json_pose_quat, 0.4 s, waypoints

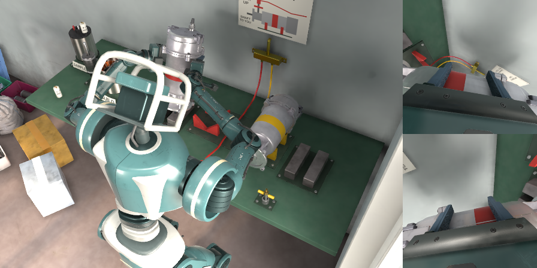R 574 209 272, 84 41 -36, -39 -3 -92, 80. L 576 332 269, 79 -52 -33, 39 1 92, 80. Base. Camera -449 -602 1328, 52 42 -75, 58 -81 -6
{"right": {"position": [0.574, 0.209, 0.272], "rotation": [0.501, -0.667, 0.486, -0.261], "gripper": 0.080}, "left": {"position": [0.576, 0.332, 0.269], "rotation": [0.535, 0.671, 0.466, 0.215], "gripper": 0.080}, "base": [0.000, 0.000, 0.000]}

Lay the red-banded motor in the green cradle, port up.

{"right": {"position": [0.575, 0.187, 0.264], "rotation": [0.453, -0.690, 0.534, -0.185], "gripper": 0.082}, "left": {"position": [0.578, 0.283, 0.259], "rotation": [0.497, 0.683, 0.518, 0.134], "gripper": 0.082}}
